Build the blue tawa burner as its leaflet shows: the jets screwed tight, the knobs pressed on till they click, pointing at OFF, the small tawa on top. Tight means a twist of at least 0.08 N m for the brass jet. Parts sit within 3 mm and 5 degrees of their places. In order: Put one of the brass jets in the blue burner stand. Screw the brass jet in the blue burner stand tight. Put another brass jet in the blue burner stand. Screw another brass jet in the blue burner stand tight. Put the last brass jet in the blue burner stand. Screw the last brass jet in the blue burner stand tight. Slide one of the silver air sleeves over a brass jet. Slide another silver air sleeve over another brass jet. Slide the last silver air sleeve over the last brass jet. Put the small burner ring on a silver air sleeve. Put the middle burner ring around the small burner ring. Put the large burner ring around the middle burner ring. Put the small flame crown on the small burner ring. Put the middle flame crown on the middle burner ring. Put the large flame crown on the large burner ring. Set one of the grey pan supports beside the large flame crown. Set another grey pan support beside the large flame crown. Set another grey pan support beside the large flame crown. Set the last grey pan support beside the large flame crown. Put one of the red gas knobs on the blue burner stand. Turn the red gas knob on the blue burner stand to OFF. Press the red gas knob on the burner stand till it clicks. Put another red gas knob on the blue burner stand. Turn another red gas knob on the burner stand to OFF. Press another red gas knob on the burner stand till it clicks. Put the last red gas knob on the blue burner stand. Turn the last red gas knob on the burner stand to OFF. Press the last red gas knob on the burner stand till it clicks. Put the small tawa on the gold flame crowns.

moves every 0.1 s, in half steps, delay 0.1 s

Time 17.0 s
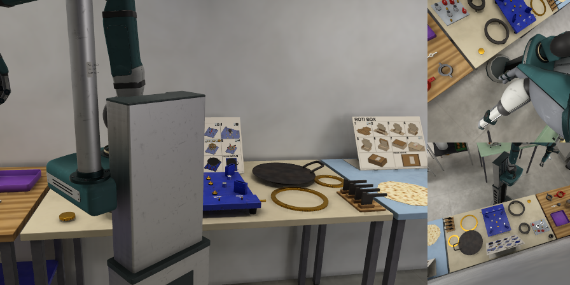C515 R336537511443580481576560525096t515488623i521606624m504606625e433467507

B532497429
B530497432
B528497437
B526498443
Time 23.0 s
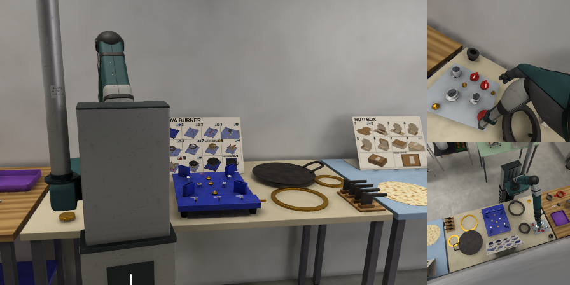C515 R370629664482597487493512599096t515488623i521606624m504606625e406506589

R515544544518472484500
R516544542516474484500
R514544536514478485500
R511540525511484489500
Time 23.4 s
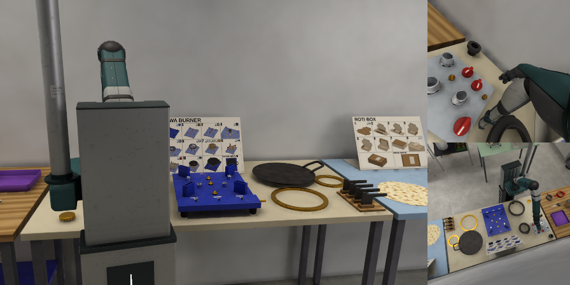C515 R374638674496600496473502596096t515488623i521606624m504606625e405514597

R507524513507490495500
R502508502
R500500500
R500500500500500500500
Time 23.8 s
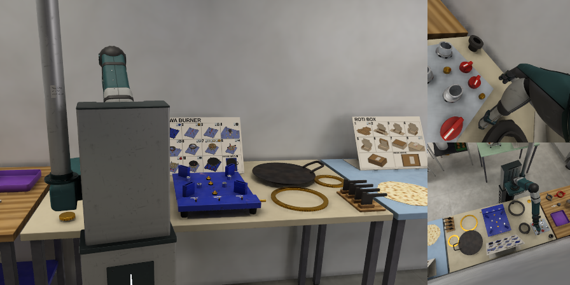C515 R375643677500600500468500595096t515488623i521606624m504606625e405519601

hold
Ri499500500m500493500
Ri497500500m500467494
Ri495500500m501445473
